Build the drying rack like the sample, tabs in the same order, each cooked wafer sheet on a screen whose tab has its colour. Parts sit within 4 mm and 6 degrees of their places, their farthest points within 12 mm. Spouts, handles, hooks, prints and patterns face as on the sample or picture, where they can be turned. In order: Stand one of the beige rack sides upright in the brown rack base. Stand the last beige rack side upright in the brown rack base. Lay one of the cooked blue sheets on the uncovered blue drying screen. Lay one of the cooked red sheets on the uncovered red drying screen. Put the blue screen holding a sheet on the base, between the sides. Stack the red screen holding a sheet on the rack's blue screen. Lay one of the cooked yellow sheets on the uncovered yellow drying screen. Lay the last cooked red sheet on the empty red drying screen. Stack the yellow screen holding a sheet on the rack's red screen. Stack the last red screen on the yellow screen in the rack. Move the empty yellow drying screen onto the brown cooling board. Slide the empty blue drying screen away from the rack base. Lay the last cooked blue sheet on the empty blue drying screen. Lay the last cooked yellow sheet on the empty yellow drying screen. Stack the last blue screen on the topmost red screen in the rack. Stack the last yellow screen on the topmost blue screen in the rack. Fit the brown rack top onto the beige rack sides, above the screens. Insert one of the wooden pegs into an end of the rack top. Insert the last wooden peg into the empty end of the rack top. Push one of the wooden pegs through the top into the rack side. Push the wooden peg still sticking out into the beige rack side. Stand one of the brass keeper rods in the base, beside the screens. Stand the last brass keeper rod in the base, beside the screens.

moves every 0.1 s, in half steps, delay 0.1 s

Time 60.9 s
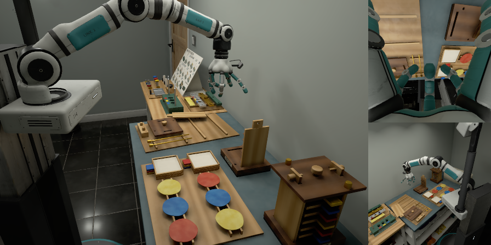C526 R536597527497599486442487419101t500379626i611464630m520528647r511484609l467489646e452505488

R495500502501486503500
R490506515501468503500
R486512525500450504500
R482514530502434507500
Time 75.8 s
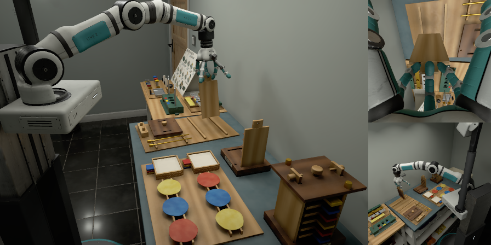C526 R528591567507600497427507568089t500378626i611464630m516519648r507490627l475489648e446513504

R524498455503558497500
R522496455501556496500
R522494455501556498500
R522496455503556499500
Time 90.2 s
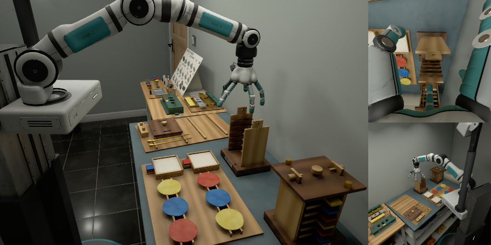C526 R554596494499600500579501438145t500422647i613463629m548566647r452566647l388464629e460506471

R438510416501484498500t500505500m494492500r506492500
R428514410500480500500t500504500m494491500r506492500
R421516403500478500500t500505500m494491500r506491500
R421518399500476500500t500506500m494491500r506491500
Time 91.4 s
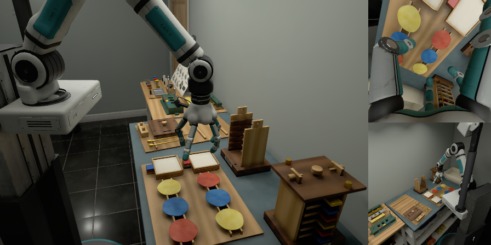C526 R506609434500600500600500491092t500443647i613463629m531542647r469542647l387464629e436475444

R415522416499466502500t500502500m499500500r500500499
R429520417500464500500t500501500i501500499m502503500r498503500
R451516432500470500500l501500501
R472512451497478501500
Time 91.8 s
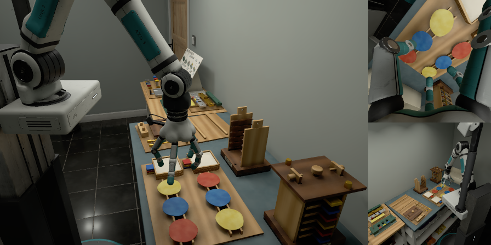C526 R490614416500600501599500517088t500447647i612463629m530541647r470541647l386463628e429472436

R488506476497488501500
hold
R497498501
hold
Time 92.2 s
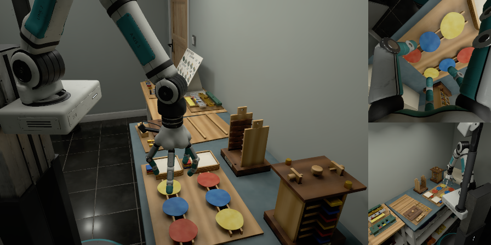C526 R488616411500600500597500524088t500448647i613464629m531542647r469542647l387463629e429473433

R498498499
hold
hold
R500500500
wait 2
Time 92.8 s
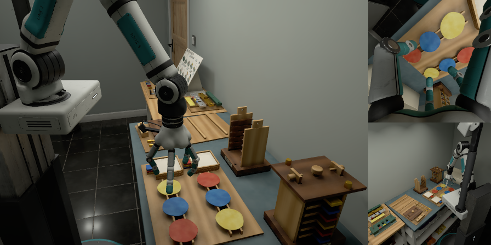C526 R488616411500600500597500524088t500448647i613463629m531542647r469542647l387463629e429473433

hold
R498502499
R498512499e500514500
R498526499e498530499
R497540501e500542500
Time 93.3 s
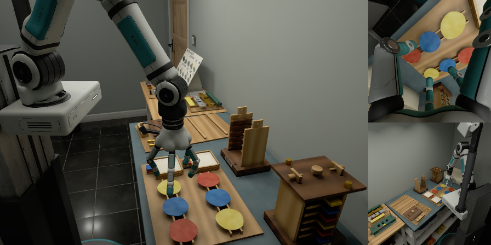C526 R488618411500600500597500524088t500448647i613463629m531542647r469542647l387463629e430474433

R498550499e505546498
R498550499e505546498
R498546499e503544499
R498540499e500542500
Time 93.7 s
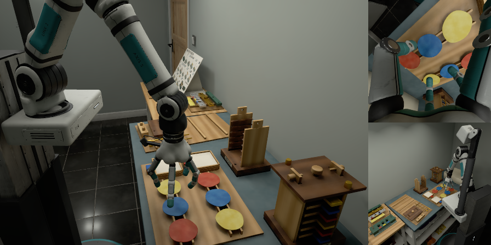C526 R488627411499600500597500524088t500448647i613463629m531542647r469542647l387463629e430484433

R496538499e498540499
R498538499e500540500
R497538501e500540500
R498538499e500540500
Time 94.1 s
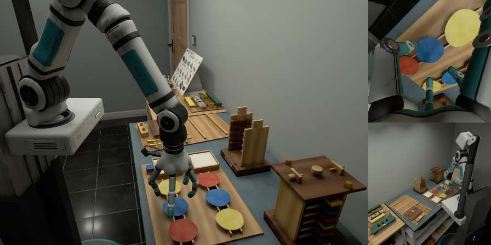C526 R488638411500600500597500524088t500448647i613463629m531542647r469542647l387463629e430492433

R498536499e498540499
R498530499e495538502
R498518499e492526503
hold
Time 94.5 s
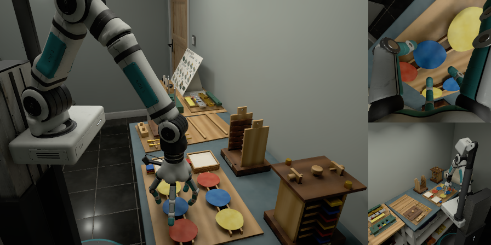C526 R488644411500600500597500524088t500448647i613463629m531542647r469542647l387463629e430501433

R498498499
hold
hold
hold
R500514500
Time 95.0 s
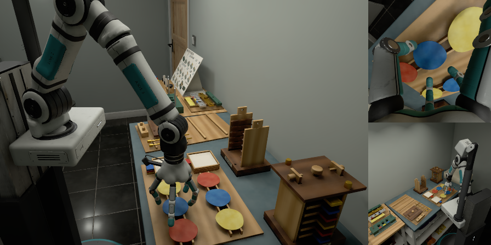C526 R488645411500600500597500524088t500448647i613463629m531542647r469542647l387463629e429502433

R500526500
R500530500501500498500
R498524499
hold
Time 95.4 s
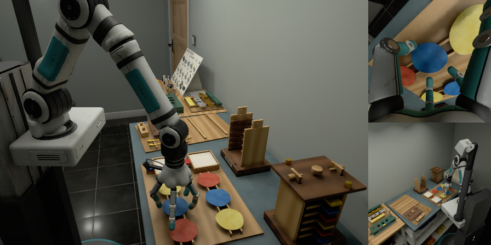C526 R488649411500600500597500524088t500448647i613463629m531542647r469542647l387463629e432504432

R498502499
hold
hold
Rt500504500m498497500r502497500
Rt500507500m496494500r504494500
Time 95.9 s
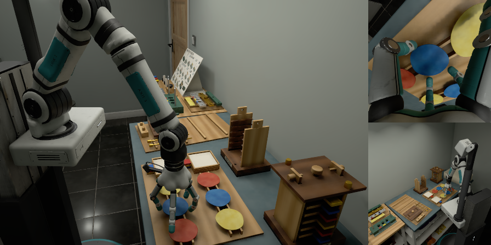C526 R488651411500600500597500524088t500448647i613463629m531542647r469542647l387463629e433505432

Rt500510500m494492500r506492500
Rt500511500m493491500r507491500
Rt500502500m499499500r501499500
Rt500506499i497501503m497495499r504495499l502501502
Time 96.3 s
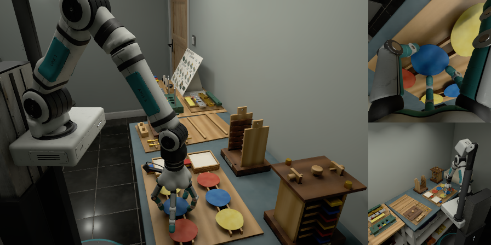C526 R488651411500600500597500524076t500454647i613463629m527537647r473537647l387463629e433505432

Rt500506498i495502505m496494498r504495498l506502505
Ri494502505l507502506
Ri494502505m496495499l506502505
Ri494502505l506502505
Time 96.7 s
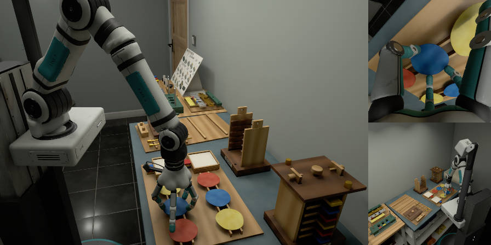C526 R488651411500600500597499524069t500458647i610465632m525535647r475534647l391465633e433505432

Ri494502505l506502505
Ri494502504l506502504
R496492500i494502504l503501502
R497474501
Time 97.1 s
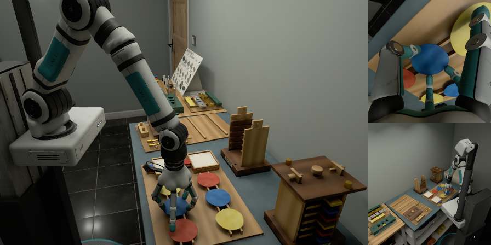C526 R488651411500600500597499524069t500458646i602467638m525535647r475534647l399467639e433505432

R495460518i495501503l502501501
R489460550499500502500
R485472582
R484486608499500502500i498501501l503501502
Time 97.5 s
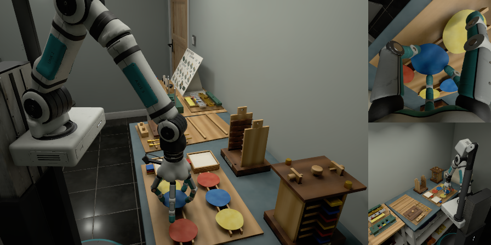C526 R487644416500600500597500524069t500458646i596469642m525535647r475534647l402468641e428501436

R481496621
R480500625499500502500
R479502622
R479502622502500501500
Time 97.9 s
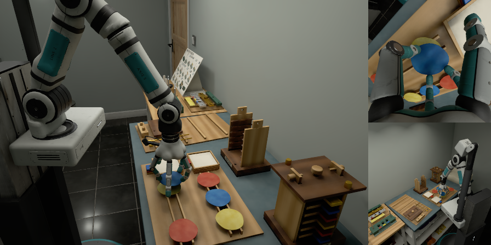C526 R484643438499600499597501524069t500458646i594470643m525535647r475534646l404469642e425498447

R478504612
R482512592501500503500
R487520561
R494526528
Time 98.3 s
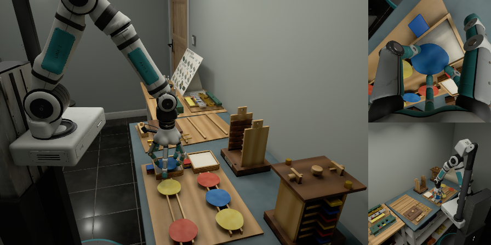C526 R479644465498600498597503524069t500458646i594470643m525535647r475534646l405469643e424497457

R498522506
R499512497
R499502497503500499500
hold
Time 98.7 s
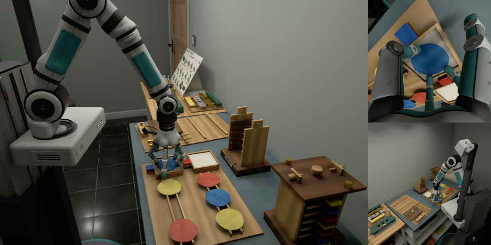C526 R479649469497600498597503524069t500458646i594470643m525535647r475534646l405469643e428500459

hold
Rt500505499i501499499m497496499r503496499l498499499
Rt500501499i509497495m499499499r501499499l492497494
Rt500496500i513496491m502502500r498503500l489496492
Rt500495500i513496491m502503500r497504500l489496492
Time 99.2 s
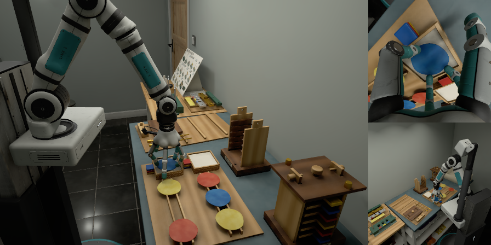C526 R479649469498600499597502524069t500458646i597469641m525535647r475534646l402468641e428500459

Rt500495500m503504500l489496491
Ri506498495
Rt500499500m501501500l496499496
Ri504499496l497499497
